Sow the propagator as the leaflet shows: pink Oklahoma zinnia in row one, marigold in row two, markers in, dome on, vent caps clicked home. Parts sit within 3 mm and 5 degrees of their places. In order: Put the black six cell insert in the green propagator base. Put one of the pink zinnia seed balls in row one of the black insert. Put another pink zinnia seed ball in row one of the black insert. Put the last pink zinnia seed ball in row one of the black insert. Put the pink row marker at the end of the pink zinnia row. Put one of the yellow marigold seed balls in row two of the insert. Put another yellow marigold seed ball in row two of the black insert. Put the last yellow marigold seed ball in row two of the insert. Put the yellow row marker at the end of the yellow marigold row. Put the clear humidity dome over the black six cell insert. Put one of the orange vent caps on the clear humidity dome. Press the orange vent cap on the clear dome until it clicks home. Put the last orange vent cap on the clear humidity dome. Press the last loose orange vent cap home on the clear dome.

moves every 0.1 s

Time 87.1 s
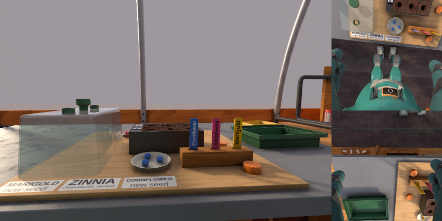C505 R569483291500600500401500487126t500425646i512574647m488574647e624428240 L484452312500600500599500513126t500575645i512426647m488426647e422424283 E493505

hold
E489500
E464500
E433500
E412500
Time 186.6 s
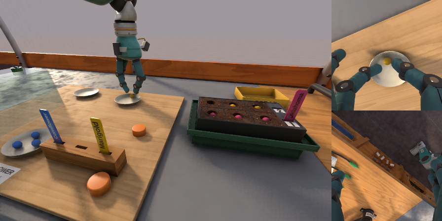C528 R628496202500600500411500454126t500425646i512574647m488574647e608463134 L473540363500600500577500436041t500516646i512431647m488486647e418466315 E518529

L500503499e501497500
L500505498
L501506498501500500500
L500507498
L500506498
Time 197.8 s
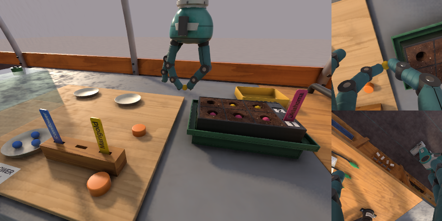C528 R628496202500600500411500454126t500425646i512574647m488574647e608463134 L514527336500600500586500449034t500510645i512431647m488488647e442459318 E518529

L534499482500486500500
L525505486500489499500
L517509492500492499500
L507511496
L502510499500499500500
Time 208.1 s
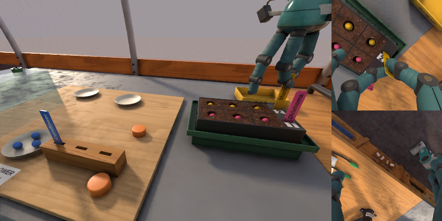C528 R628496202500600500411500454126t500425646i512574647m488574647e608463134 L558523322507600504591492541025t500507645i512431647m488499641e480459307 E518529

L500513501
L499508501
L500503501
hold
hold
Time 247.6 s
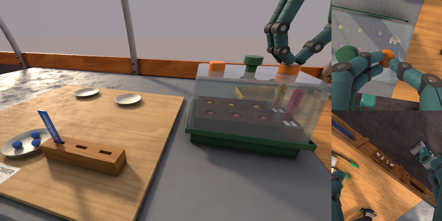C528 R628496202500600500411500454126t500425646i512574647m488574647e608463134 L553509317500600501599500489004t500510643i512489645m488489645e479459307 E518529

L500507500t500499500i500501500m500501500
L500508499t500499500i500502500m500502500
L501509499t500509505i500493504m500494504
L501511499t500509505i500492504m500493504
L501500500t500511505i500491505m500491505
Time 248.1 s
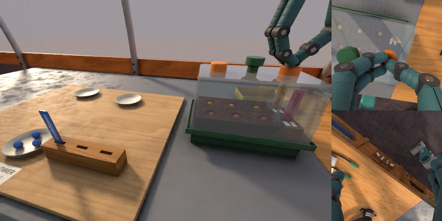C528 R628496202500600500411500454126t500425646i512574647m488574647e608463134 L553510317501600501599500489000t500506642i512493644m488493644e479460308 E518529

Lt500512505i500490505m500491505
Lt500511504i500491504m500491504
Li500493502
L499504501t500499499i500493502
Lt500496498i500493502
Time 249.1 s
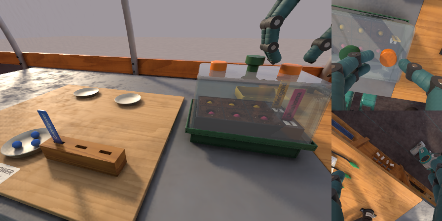C528 R628495202500600500411500454126t500425646i512574647m488574647e608463134 L553507317500600501599500489041t500528645i512472647m488466647e479458307 E518529

L495470497t500503500m500505499
L489463494m500506500
L483462494
L479468494e480476505
L479475496t500499500e480476504
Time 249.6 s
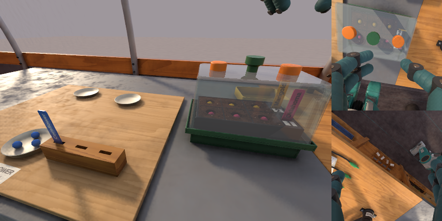C528 R628496202500600500411500454126t500425646i512574647m488574647e608463134 L545489314500600501599500489041t500530645i512472647m488472647e473448309 E518529

L483481497e483482503
L490490498e491491502
Le497496500
hold
hold
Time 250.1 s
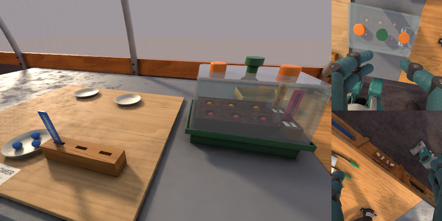C528 R628496202500600500411500454126t500425646i512574647m488574647e608463134 L541485313500600501599500489040t500529645i512472647m488472647e468443310 E518529

hold
hold
hold
hold
hold
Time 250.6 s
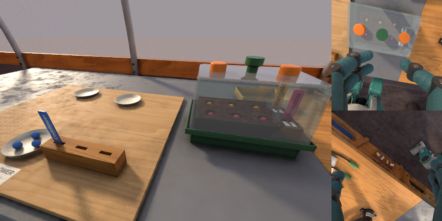C528 R628496202500600500411500454126t500425646i512574647m488574647e608463134 L541485313500600501599500489040t500529645i512472647m488472647e468443310 E518529

hold
hold
hold
hold
hold
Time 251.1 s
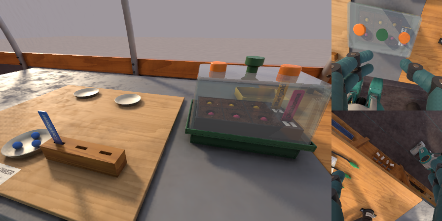C528 R628496202500600500411500454126t500425646i512574647m488574647e608463134 L541485313500600501599500489040t500529645i512472647m488472647e468443310 E518529

done
